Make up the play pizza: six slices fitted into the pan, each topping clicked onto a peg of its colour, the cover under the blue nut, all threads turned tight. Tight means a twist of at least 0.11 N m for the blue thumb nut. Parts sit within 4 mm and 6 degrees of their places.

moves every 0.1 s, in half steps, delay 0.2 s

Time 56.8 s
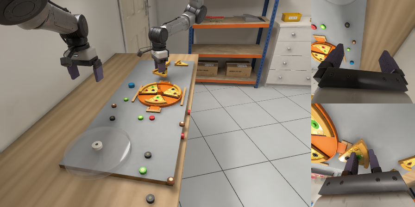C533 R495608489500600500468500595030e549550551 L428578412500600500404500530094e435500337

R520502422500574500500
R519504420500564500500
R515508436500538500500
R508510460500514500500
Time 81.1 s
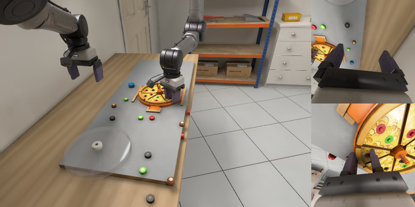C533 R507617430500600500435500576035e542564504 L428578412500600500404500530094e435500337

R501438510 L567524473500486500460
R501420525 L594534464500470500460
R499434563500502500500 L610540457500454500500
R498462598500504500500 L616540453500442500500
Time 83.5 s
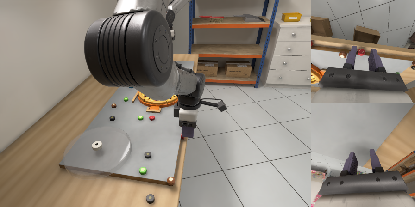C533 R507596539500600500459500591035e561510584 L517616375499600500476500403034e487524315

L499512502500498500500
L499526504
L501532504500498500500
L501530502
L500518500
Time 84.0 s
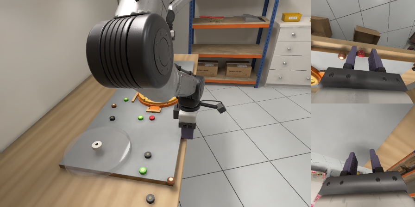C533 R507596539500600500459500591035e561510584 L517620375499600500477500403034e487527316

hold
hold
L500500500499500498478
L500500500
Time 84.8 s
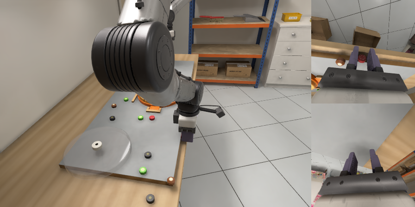C533 R507596539500600500459500591035e561510584 L517623376500600500477500403021e487528317

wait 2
L500484500
L500462500
L500430500499500496500
L500410506499500488500
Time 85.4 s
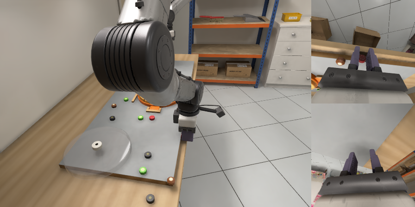C533 R507596539500600500459500591035e561510584 L517621376500600499477500403021e487526316

L491428527494500471500e460480499
L483460550489500451500
L480484564487500439500
L484492563486500435500
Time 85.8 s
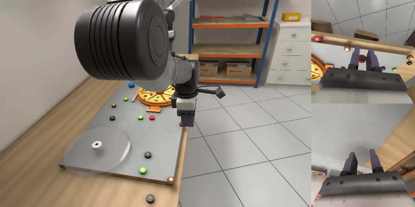C533 R507597538500600500459500591035e561510584 L516606379515599496478499403021e480522316

L483494559486500435500
L479496560487500437500
L482518553488500441500
L487542541490500449500
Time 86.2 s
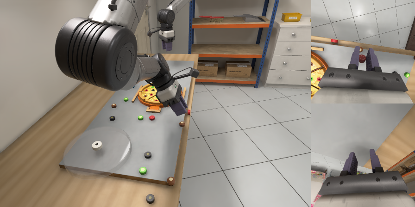C533 R507596538500600500459500591035e561510584 L512604391558581486477499403021e468531329

L494548522495498468500
L496542509499498488500
R499500498 L500530500
L500520500
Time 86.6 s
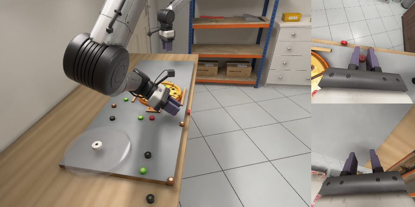C533 R507596539500600500459500591035e561510584 L510611399579558482478500403021e466539341

hold
hold
hold
L500500500500500500514
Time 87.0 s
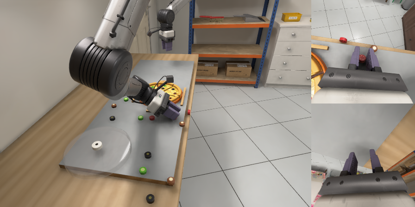C533 R507596539500600500459500591035e561510584 L510615399579558482478500403021e466540342

hold
hold
hold
hold
hold
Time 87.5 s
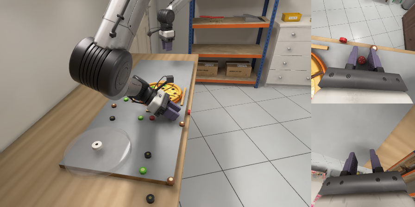C533 R507596539500600500459500591035e561510584 L510615399579558482478500403035e466540342

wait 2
L499498498502504506500
L498494499503510512500e488494501
L496492499506520523500
L493492498510530535500
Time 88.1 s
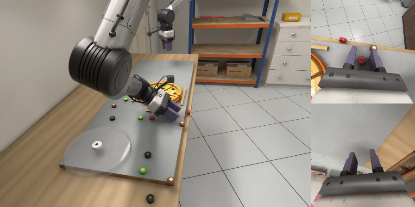C533 R507596539500600500459500591035e561510584 L510615399577560481475500403035e466540341

L493494498516538541500
L492494500520540542500
L490494503524542541500
L489496505528542540500
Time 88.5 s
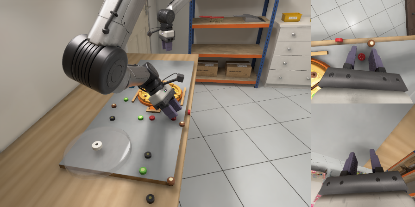C533 R507596539500600500459500591035e561510584 L508613398553580472453500412035e464538342

L488498510532542539500
L487500512533540536500
L489504513533538530500e502494491
L491508513532536526500e500494492
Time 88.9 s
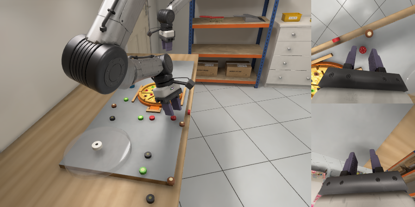C533 R507596539500600500459500591035e561510584 L506612400520596481428501430035e464538341

L494510510524526518500
L497508505513514511500
L499506502507506504500
hold
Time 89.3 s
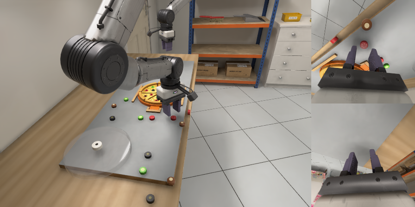C533 R507596539500600500459500591035e561510584 L504614402500600499414500449035e464537339

hold
hold
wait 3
L499510498
L499520498
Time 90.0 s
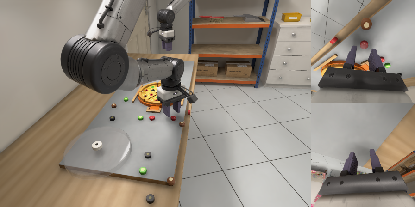C533 R507596539500600500459500591035e561510584 L504615403500600500414500449035e465537338

L500524500
L500522500
L500514500
hold
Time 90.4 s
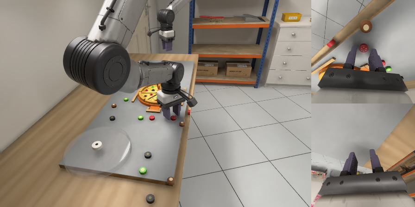C533 R507596539500600500459500591035e561510584 L504619402500600500414500449035e465538339

hold
L500500500500500500478
hold
hold
hold
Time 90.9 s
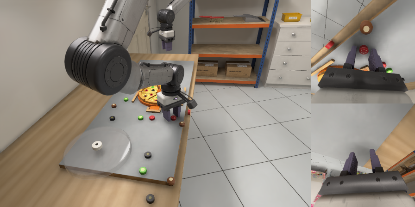C533 R507596539500600500459500591035e561510584 L504620402500600500414500449035e466538339

hold
hold
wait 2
L499484502500502500500
L496468507500510500500
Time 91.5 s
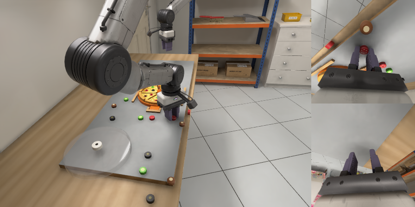C533 R507596539500600500459500591035e561510584 L504620402500600500414500449021e466538339

L483456530500532500500e464494527
L472454556498554501500e439498558
L463468577500570500500e429500586
L461488584500578500500
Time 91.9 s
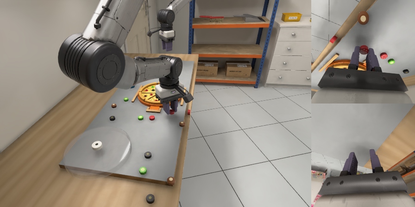C533 R507596538500600500459500591035e561510584 L501611408500600500405500470021e458537345

L458500587500576500500
L459504584500566500500
L468508565500542500500
L480510539500518500500
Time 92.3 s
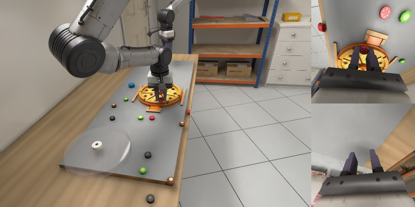C533 R507596539500600500459500591035e561510584 L493610427500600500403500524021e445536367

L492508517
hold
L500500500500500500500
hold
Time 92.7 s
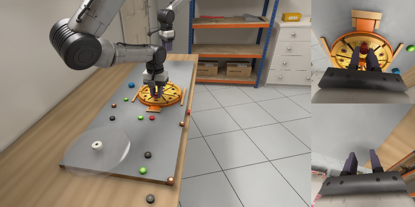C533 R507596539500600500459500591035e561510584 L490612432500600500405500531021e443536372

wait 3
L499506498
L497512497e499500504
L499516498
L500514500
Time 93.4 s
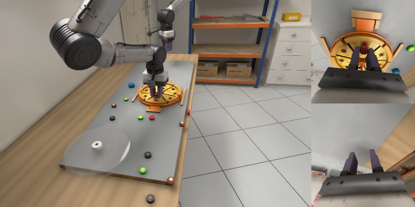C533 R507596539500600500459500591035e561510584 L490613432500600500405500532021e443536372

L502514499
L500514500
L500514500
L500512500
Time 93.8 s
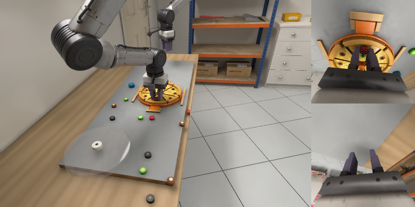C533 R507596539500600500459500591035e561510584 L490616432500600500405500532021e444537373

hold
hold
L499506498
L499502498500500500510
L499500498500500500505
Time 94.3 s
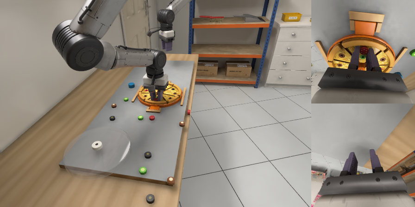C533 R507596539500600500459500591035e561510584 L490616432500600500405500532021e444537373

hold
hold
hold
hold
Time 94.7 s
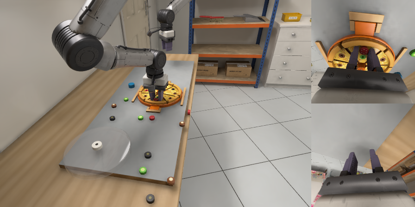C533 R507596539500600500459500591035e561510584 L490616431500600500405500532026e444537373

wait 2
L500484500
L494468502500498500509
L465458499500492500500
L431460497500484500500e466456474
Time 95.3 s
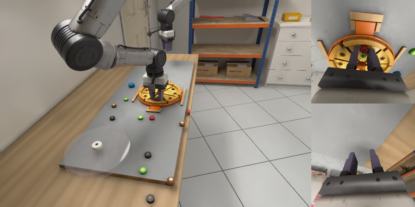C533 R507596539500600500459500591035e561510584 L490613431500600500405500531026e443536372

L398474493500472500500e465448464
L382490493500464500500
L375500491500460500500
L376502493500458500500
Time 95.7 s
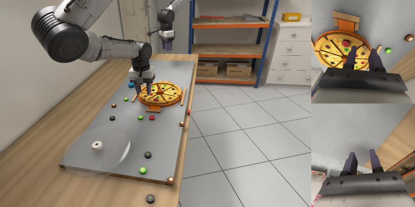C533 R507596539500600500459500591035e561510584 L470607431500600500401500513035e436526365

L384508493501462502500
L399518495501470502500e488482495
L439530496500484500500
L477532498500494500500
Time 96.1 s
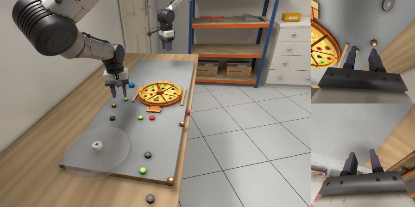C533 R507596538500600500459500591035e561510584 L446609429500600500401500485035e434521361

L500522500
hold
L498500501
hold
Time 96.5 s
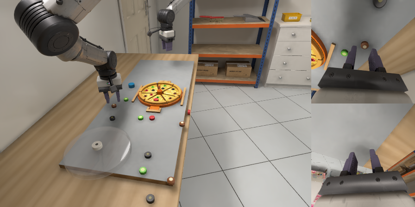C533 R507596539500600500459500591035e561510584 L443614429500600500402500483035e434522362

hold
hold
hold
L500512500
L498524501
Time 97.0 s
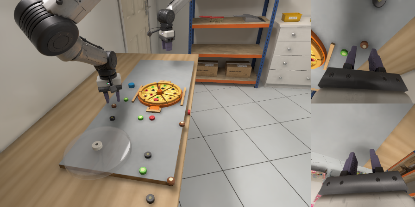C533 R507596539500600500459500591035e561510584 L442614429500600500402500483035e434522362

L499528502
L499524502
L499516502
hold
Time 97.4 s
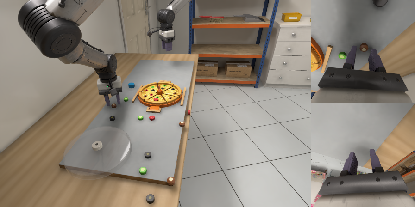C533 R507596539500600500459500591035e561510584 L442619430500600500402500483035e436525364

hold
L500498500500500500478
hold
L500500500
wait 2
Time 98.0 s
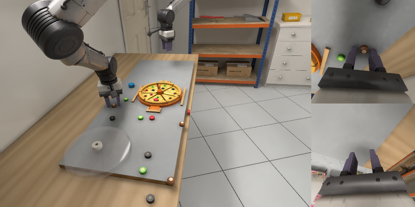C533 R507596539500600500459500591035e561510584 L442620430500600500402500483035e436525364

hold
hold
hold
hold
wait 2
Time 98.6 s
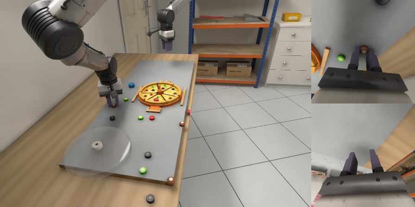C533 R507596539500600500459500591035e561510584 L442620430500600500402500483021e436525364

hold
L502486499
L508470500
L532456502500494500500
L562452506500486500500
L594468509500478500500e519520493
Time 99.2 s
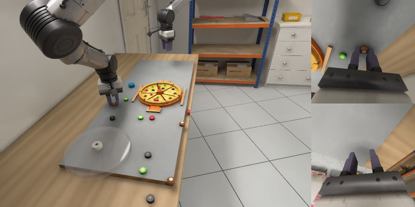C533 R507596539500600500459500591035e561510584 L443617430500600500402500483021e435524363

L611488511500472500500e532538502
L620498512500468500500e543554507
L620500512500466500500e550560509
L620502512500466500500e556560514
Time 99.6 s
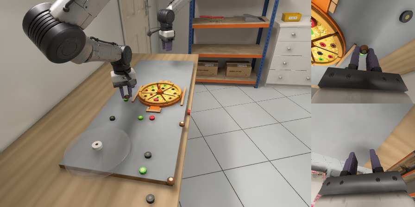C533 R507596539500600500459500591035e561510584 L464610431500600500406500465021e442531361

L617502511499470498500
L613502510499476498500
L600504509500482500500
L572508507500490500500
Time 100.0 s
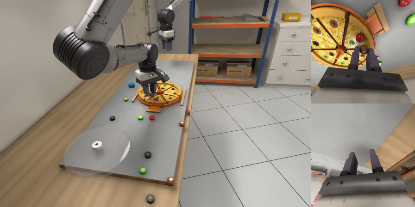C533 R507596539500600500459500591035e561510584 L489610434500600500417500444021e454543364

L542510503e522518513
L517508501
hold
hold
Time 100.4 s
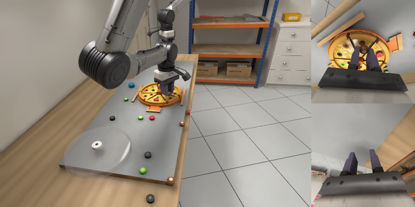C533 R507596539501600500459500591035e561510584 L502611434500600500421500439021e461548366

hold
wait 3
L500506500
L499512502
L501514502
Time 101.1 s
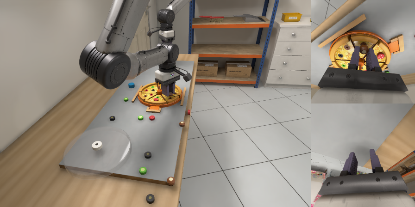C533 R507596539500600500459500591035e561510584 L503612435500600500421500439021e461548367

L501514502
L500514500
L500514500
L500514500
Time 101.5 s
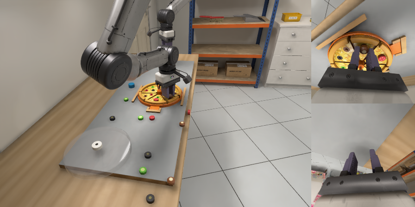C533 R507596539500600500459500591035e561510584 L503615435500600500421500439021e462549367

L500512500
hold
L500510500
hold
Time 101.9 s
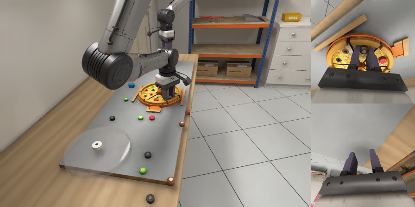C533 R507596538500600500459500591035e561510584 L503616435500600500420500439021e462549367

hold
L500506500
L500502500501500502510
L500500500501500502505
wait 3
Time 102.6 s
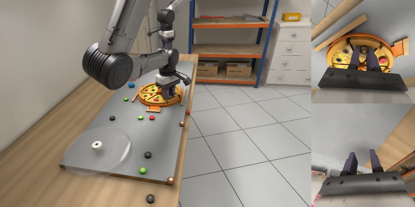C533 R507596539500600500459500591035e561510584 L503616435500600500420500439021e462549367

hold
hold
hold
L499482498
L493466496500498500508
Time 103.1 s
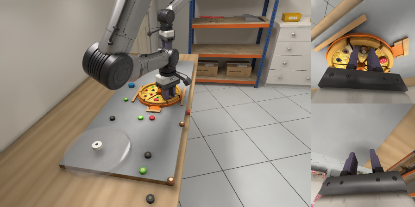C533 R507596539500600500459500591035e561510584 L503616435500600500420500439026e462549367

L459466480500492500500e471474471
L420476460500484500500e460456445
L394486447500474500500e463444427
L388496442500468500500e473442425
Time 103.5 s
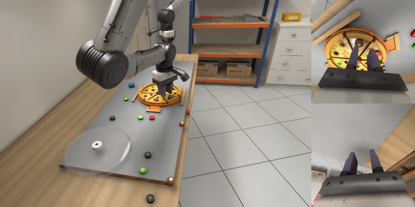C533 R507596539500600500459500591035e561510584 L494610431500600500424500435030e457544361

L386500440500464500500e478442427
L384500441500464500500
L384500441500464500500
L384502441500464500500
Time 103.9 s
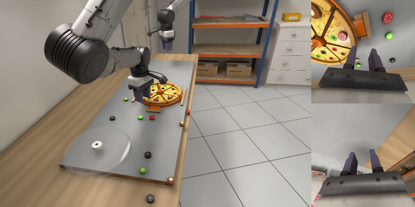C533 R507596539500600500459500591035e561510584 L470609419500600500443500418034e452532345

L389504444500468500500
L401508449500476500500e489464476
L435522466500486500500e492482492
L469530486
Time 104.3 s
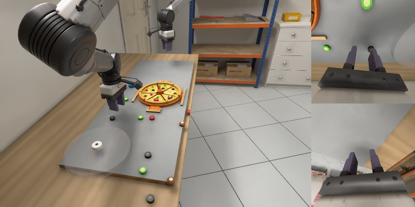C533 R507596539500600500459500591035e561510584 L446610407500600500464500407034e450523337

L495524497
hold
hold
hold
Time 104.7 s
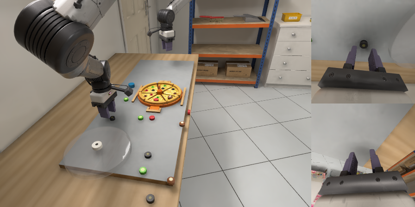C533 R507596539500600500459500591035e561510584 L442615405500600500466500406034e450523337

hold
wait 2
L501510502
L501520502
L499524502
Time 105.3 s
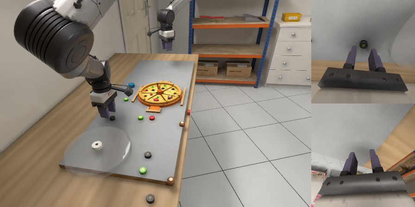C533 R507596539500600500459500591035e561510584 L442615405500600500466500406034e450523338

L498522501
L498514501
hold
hold
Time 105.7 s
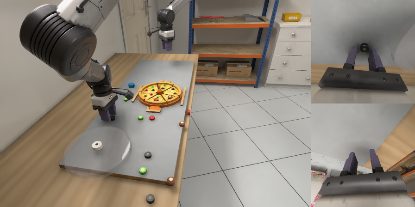C533 R507596539500600500459500591035e561510584 L442620405500600500466500406034e450526340

L500500500500498500478
hold
hold
hold
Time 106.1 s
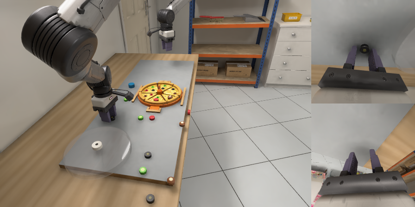C533 R507596539500600500459500591035e561510584 L442620405500600500467500406029e450526340

hold
hold
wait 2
L502482499
L505462503
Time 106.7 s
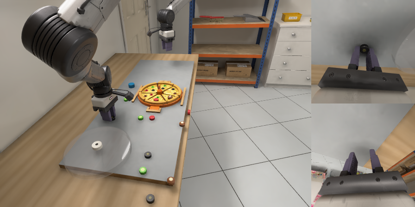C533 R507596539500600500459500591035e561510584 L442620405500600500467500406021e450526340

L524440518500494500500
L550432538500488500500
L579452559500480500500e503520518
L597480573500476500500
